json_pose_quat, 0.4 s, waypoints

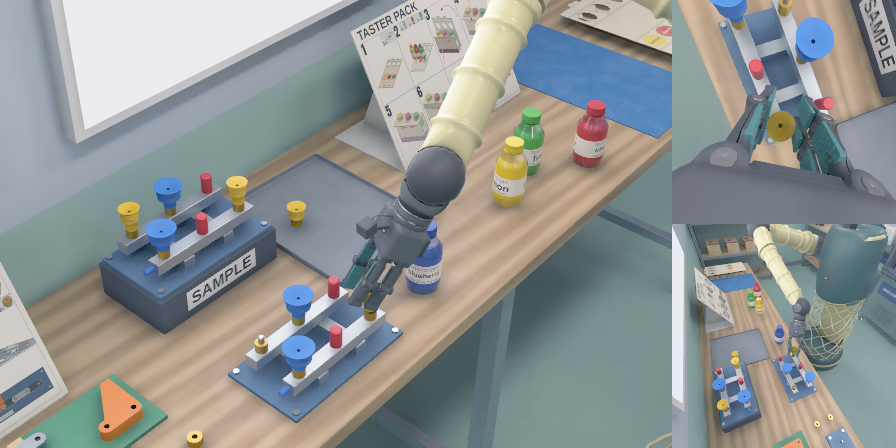R 718 230 913, 37 26 -89, 59 -81 1, 31. Camera 267 1372 1996, 32 -72 -61, -92 -40 0
{"arm": {"position": [0.718, 0.230, 0.913], "rotation": [0.069, -0.925, -0.300, -0.225], "gripper": 0.031}}

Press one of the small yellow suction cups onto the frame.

{"arm": {"position": [0.718, 0.230, 0.910], "gripper": 0.022}}
